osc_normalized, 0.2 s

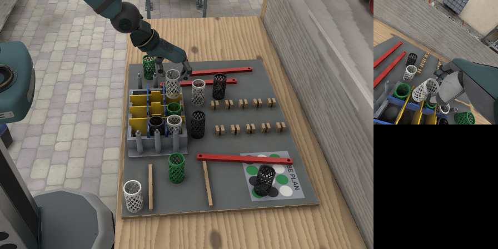R 561 -51 202, 5 16 -99, 93 -37 -1, 39, tips 15 18 124, 24 73 126, 6 73 125. Base. Camera 372 -868 843, 19 67 -71, 97 -26 2

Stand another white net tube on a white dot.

[0.001, -0.003, -0.024, 0.000, 0.000, 0.000, 0.49, 0.000, 0.000, 0.000, 0.000, 0.000, 0.000, 0.000, 0.000, 0.000, 0.000, 0.000, 0.000]
